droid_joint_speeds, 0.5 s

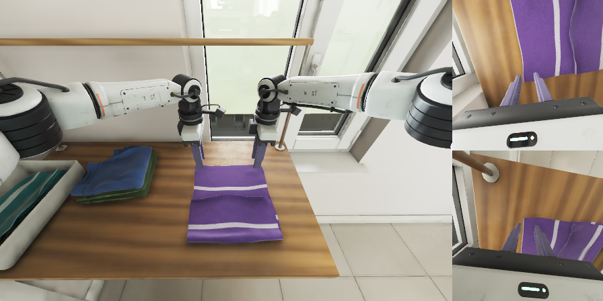R joints 100 14 -116 60 -66 74 -51, 583 -107 37, -1 5 -100, -100 -1 1, 36. L joints 96 13 -106 59 -76 79 -46, 579 91 38, -1 -4 -100, -100 -1 1, 35. Torso joints 274. Base. Head 0 42. Camera 154 0 470, 74 0 -67, 0 -100 0

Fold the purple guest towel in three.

[-0.07, -0.01, -0.02, -0.01, -0.03, -0.06, 0.00, 0.72, -0.07, -0.03, -0.02, -0.05, -0.03, -0.06, -0.02, 0.73, 0.000, 0.000, 0.000, 0.000, 0.00, 0.00]
